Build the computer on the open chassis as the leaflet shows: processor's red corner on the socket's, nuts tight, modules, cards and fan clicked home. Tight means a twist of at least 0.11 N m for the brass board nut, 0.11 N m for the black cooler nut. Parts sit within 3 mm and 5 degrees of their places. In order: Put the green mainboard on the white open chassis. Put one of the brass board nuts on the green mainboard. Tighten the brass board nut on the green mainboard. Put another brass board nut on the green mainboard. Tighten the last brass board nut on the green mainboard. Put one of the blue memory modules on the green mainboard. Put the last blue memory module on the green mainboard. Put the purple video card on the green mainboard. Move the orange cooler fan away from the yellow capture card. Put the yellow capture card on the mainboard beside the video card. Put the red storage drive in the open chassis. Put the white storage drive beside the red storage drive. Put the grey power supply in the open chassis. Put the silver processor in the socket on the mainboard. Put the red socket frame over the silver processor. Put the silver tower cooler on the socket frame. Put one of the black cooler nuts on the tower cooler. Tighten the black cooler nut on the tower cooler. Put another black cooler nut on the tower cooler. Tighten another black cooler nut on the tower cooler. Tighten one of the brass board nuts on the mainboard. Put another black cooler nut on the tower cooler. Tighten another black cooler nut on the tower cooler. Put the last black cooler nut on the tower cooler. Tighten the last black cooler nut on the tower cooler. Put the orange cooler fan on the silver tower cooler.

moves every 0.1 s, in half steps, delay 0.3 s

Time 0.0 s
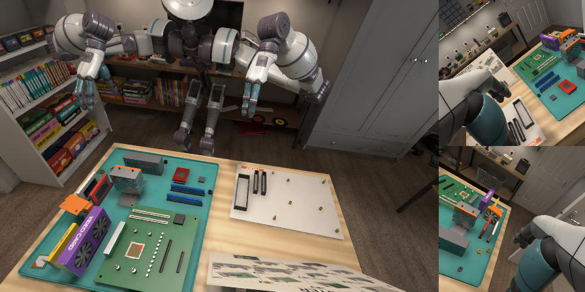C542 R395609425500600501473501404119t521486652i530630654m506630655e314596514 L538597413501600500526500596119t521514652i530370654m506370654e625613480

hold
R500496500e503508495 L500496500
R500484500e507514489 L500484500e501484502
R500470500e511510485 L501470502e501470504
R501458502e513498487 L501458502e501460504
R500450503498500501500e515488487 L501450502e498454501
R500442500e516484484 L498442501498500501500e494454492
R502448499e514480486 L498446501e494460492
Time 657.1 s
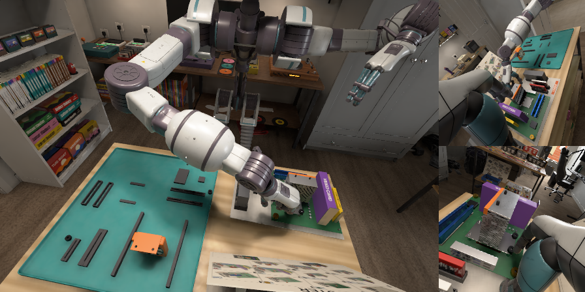C542 R563659345500598520598504479037t521523654i520606655m509554593e440578389 L632580409500600500574500567119t521512652i534373655m509371655e702564518

R506504479
R501502476i499499500
R494502474i497504501
R490502472i496508502
R483502470i495511502
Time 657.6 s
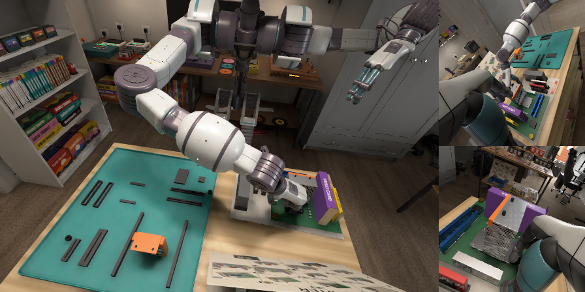C542 R569660348498597522599505484023t521523654i525579652m509554593e446579387 L632579411500600500574500567119t521512652i534373655m509371655e702564519

R479506475i495516503
R480508491i495516502
R480506501i495517502
R490502506i496513500
R497500505i497507500
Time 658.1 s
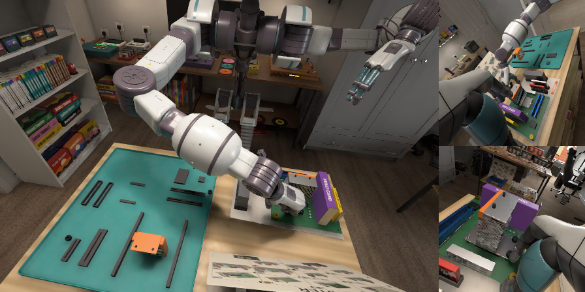C542 R565659343498598522599505484025t521523654i523583654m509554593e445580388 L632579410500600500574500567119t521512652i534373655m509371655e702564519

hold
Ri498503500
R504502502500498500500t500503500i499500500e506496498
R511502491500490497500t500507500i500495500e517508496
R517504480498480494500t500510500i501491500e532524494
R527508480496476493500t500512500i501489500e540530492
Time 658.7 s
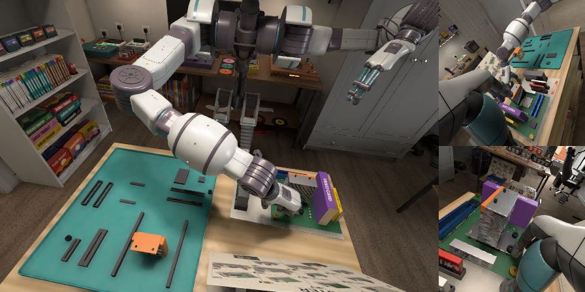C542 R563660343498598522598506483032t521523654i521595655m509554593e443580389 L632579410500600500574500567119t521512652i534373655m509371655e702564519

R537506488496476493500t500506500i501488500
R538506499498476494500t500504500i501494500
R537502503496478495500t500500499
R529502513495478494500t500505499i500496499m500500499
R518502516496478493500t500501500i500497500m499500500
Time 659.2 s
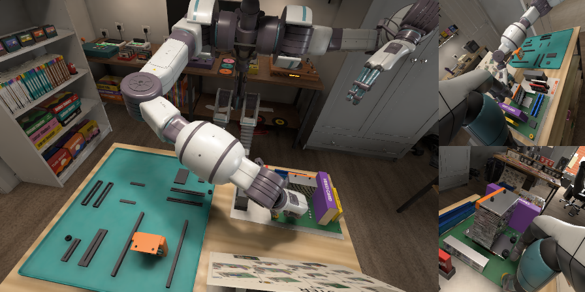C542 R568661340500598520600500500014t521535654i523584655m509554593e451585387 L632579410500600500574500567119t521512652i534373655m509371655e702564519

R510502521498476494500m499500500
R504502520498478494500t501503499i501495499m500500498e507506499
R500500513497488497500t500501500i500499500m501500500e502500499
Ri500501500
hold
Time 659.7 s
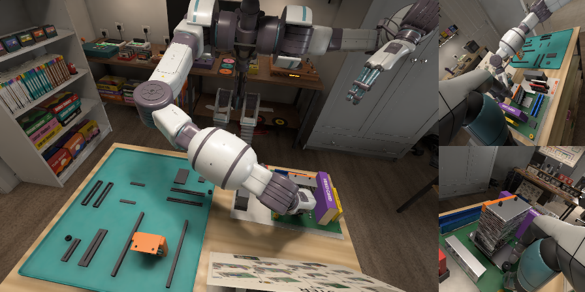C542 R575661343502599517598495521009t521537653i523578655m508554593e458591387 L632579411500600500574500567119t521512652i534373655m509371655e702564519

hold
hold
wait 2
R499500498
hold
hold
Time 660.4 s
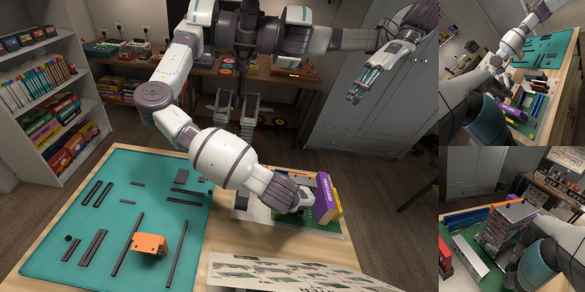C542 R575661344502599516596494526008t521538653i523578655m509554592e458591386 L632579411500600500574500567119t521512652i534373655m509371655e702564519

hold
Rt500504500i500497500
Rt500505500i501495500
Rt500505500
Rt500499500i501495500
Rt500504499i500496499
Rt501512497i501490497m500500497
Rt502519494i503484494m500499496
Rt502521493i503483493
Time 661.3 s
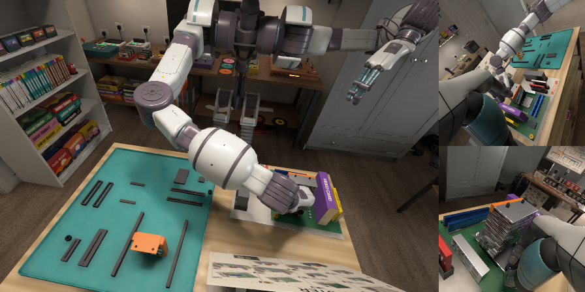C542 R575661344502599516596493526004t521540654i524574655m509554592e458591387 L632579411500600500574500567119t521512652i534373655m509371655e702564519

R501502502500498500500t502521493i503482493m500500496
Rm500500496
R501500504500504500500t503519494m500500496
R500500503500512500500i503482494m500500496
R500500503502516499500
R500500503502518499500m500500496
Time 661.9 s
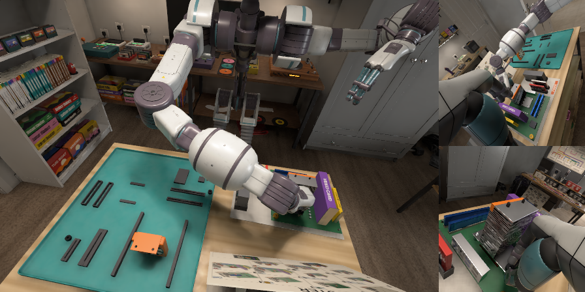C542 R575662344502599516596494527001t520542653i524573654m509554587e459591386 L632579410500600500574500567119t521512652i534373655m509371655e702564519

R500500503500518500500
R500500503499518498500m500501497
R500500503499518498500e478490502
R503502503500518500500
R501500502502514499500t505520494m500501499
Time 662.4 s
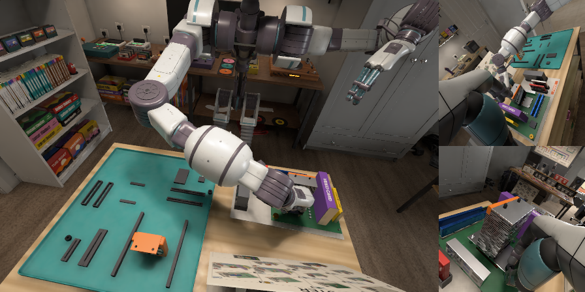C542 R575661344504599515599494513001t520542653i524573655m509554581e454590387 L632579410500600500574500567119t521512652i534373655m509371655e702564519

R501500502
hold
hold
R501502502500508500500
R501502502498514501500t507520494
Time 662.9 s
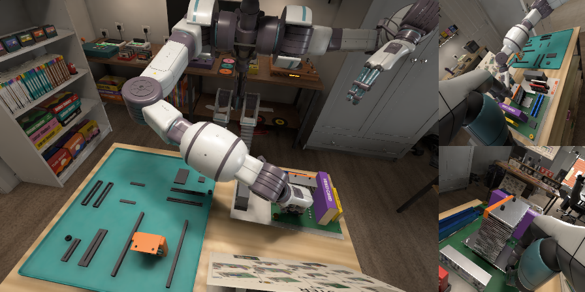C542 R575662344507599515600493500001t519542653i524572655m509556579e450588388 L632579411500600500574500567119t521512652i534373655m509371655e702564519

R501500502500518500500e486480499
R501500502500518500500
R501502502500518500500
R500500500499518498500
R500500500499518498500
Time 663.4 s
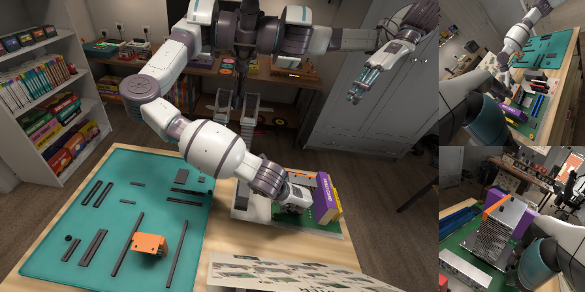C542 R575662344508599514599494490001t520542653i524572655m509556579e447585388 L632579411500600500574500567119t521512652i534373655m509371655e702564519

R501500502500516500500
R501500502500510500500
hold
hold
R501500502500508500500
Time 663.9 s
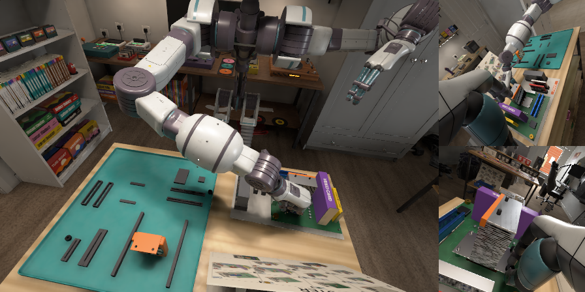C542 R575662344509599512597494476001t520542653i524572655m509556579e445581388 L632579411500600500574500567119t521512652i534373655m509371655e702564519

R501500502500516500500e496476498
R500500500500518500500
R500500500500518500500
R500502500500518500500e497472497
R501500502499518498500
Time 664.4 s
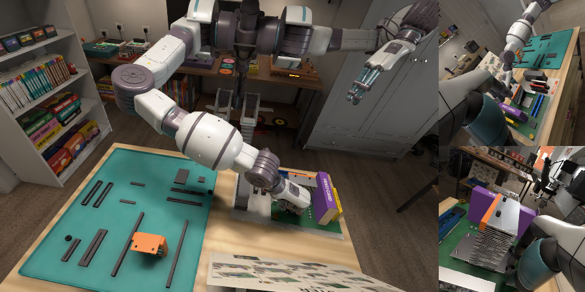C542 R575662344510599512595494468001t520542653i524572655m509556579e444578388 L632579410500600500574500567119t521512652i534373655m509371655e702564519

R501500502500518500500
R500500500500516500500t507520493i503484494e502480499
hold
hold
R501500502500502500500
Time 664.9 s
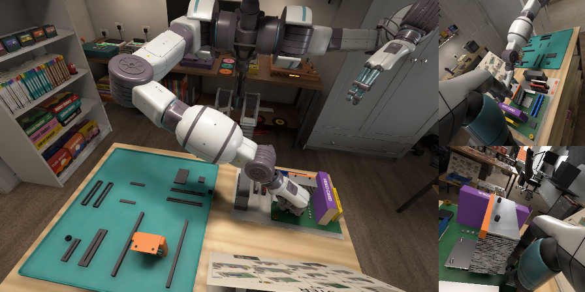C542 R574662344512599510588494453001t520542653i524572655m509556579e443572387 L632579410500600500574500567119t521512652i534373655m509371655e702564519

hold
hold
R501500502500506500500
R501500502500514500500
R501500502500518500500e496504501
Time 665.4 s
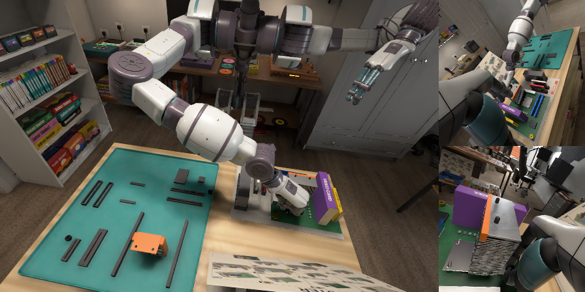C542 R574662344513599509586494449001t521542653i525572655m509556579e443570387 L632579410500600500574500567119t521512652i534373655m509371655e702564519

R501500502500520500500
R501500502500518500500
R501500502500518500500
R501500502500518500500e500520503
R503500500498518501500
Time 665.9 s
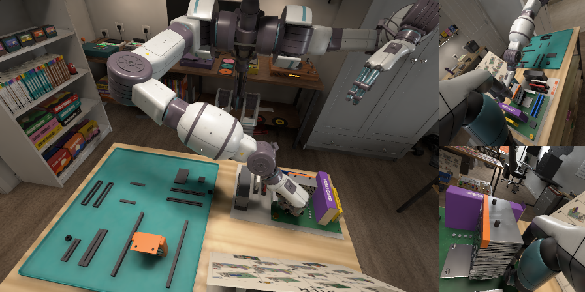C542 R574662344514599508579494439001t522542653i525572655m509556579e442571388 L632579410500600500574500567119t521512652i534373655m509371655e702564519

R503500500498512501500
hold
hold
Rt504515496i501488496
Rt501505499i500496499
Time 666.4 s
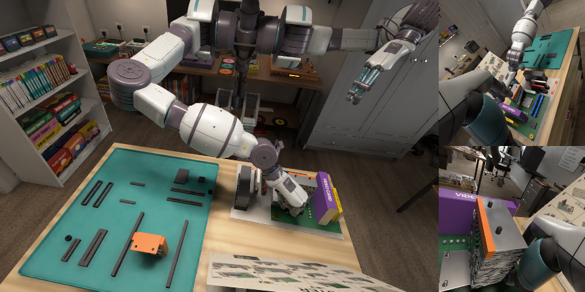C542 R574662344514599505569494428001t522542653i525572655m509556579e441576389 L632579411500600500574500567119t521512652i534373655m509371655e702564519

Rt500499500i500501500
hold
Rt501500500
Rt501500500i500501500
Rt501498500i500503500
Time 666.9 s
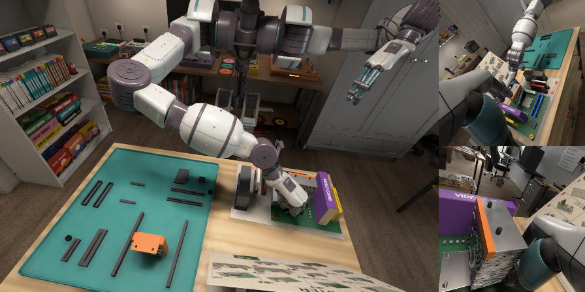C542 R574662344515599505569494428004t521540653i524574655m509556579e441576389 L632579410500600500574500567119t521512652i534373655m509371655e702564519

hold
Rt501498499
R501500502
hold
R501498502497494500500
R500498500497488500500
R500498500498476501500
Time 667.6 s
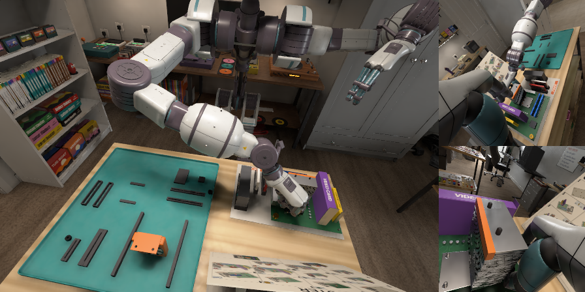C542 R574662344515599506569494428008t522538653i525577655m509556579e441576389 L632579410500600500574500567119t521512652i534373655m509371655e702564519

R502498499500466503500
R502496496501464504500t499501501i499500500m500499506
R501498494503464503500i499501500m500500507
R500498497501462502500m500500507
R500498497503462500500m499501505
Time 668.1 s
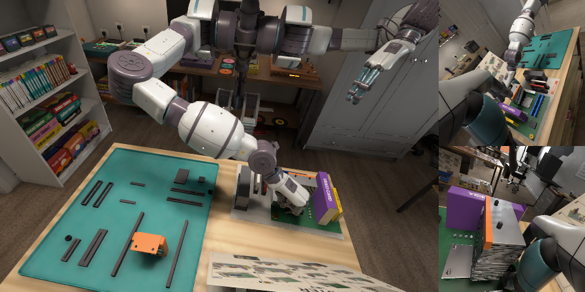C542 R575661345511599508584495446008t522537653i524577655m509555580e444567386 L632579411500600500574500567119t521512652i534373655m509371655e702564519

R500498497503462500500
R500500497503462500500m500500503
R502502499506462501500m500500502
R502500499506462501500m500500502e530542498
R504500499504462499500m500500502
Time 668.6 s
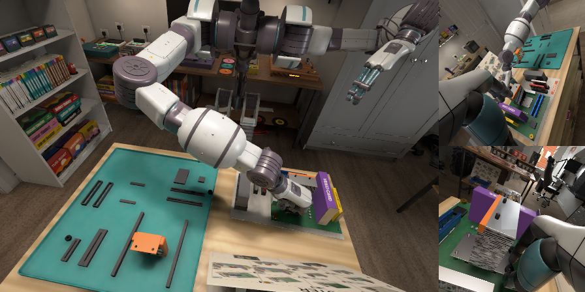C542 R575661344507599512597496475008t522538654i524578655m508556588e446573386 L632579411500600500574500567119t521512652i534373655m509371655e702564519

R503500497504462499500
R502504499506462501500m500499502
R502502499506462501500
R502504499506462501500e556514492
R502504499504466499500m500500501
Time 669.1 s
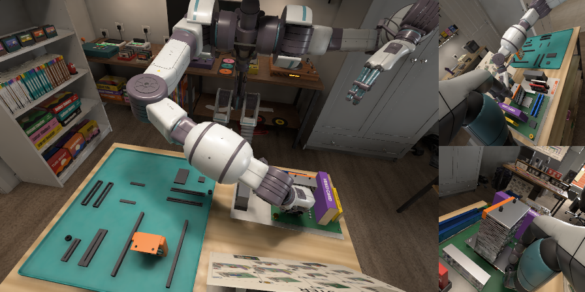C542 R575661344503598518599495511008t521538654i524578655m509555591e454585386 L632579411500600500574500567119t521512652i534373655m509371655e702564519

R502500499503478500500
hold
R500500500
hold
Rt500503500i500499500
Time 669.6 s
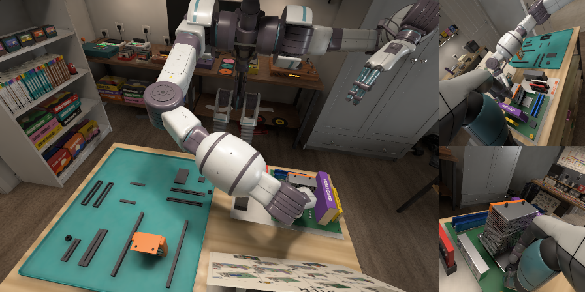C542 R575661344499597522593492537008t521538654i524578655m509555593e466590385 L632579410500600500574500567119t521512652i534373655m509371655e702564519

Rt500506500i500495500
hold
Rt500501499i501495500
Rt500504499i500499500
Rt500510497i501493498m500500499
Rt501518495i502486495m500499496
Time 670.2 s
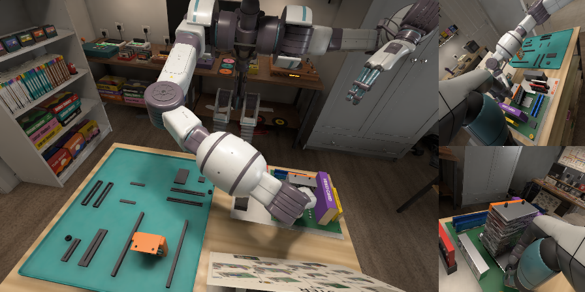C542 R575661344498597522593493537004t522540654i524575655m509555593e467589385 L632579410500600500574500567119t521512652i534373655m509371655e702564519

Rt502522493i503482493
Rm500500496
Rm500500496
R500502500500502500500m500500496
R498502501500508500500m500500496
R498500501500514500500
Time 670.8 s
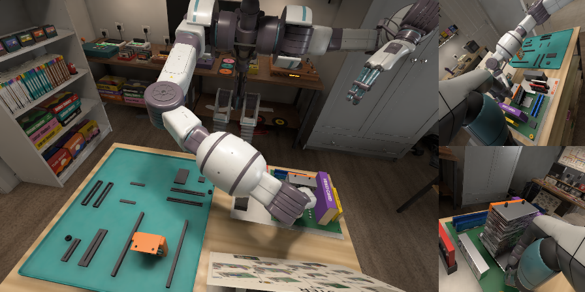C542 R575661344498597522593493537001t521542653i524573655m509554589e467589385 L632579410500600500574500567119t521512652i534373655m509371655e702564519

R498500501500518500500m500500496e474494503
R500500500502518499500
Rt504520494m500500496
hold
hold
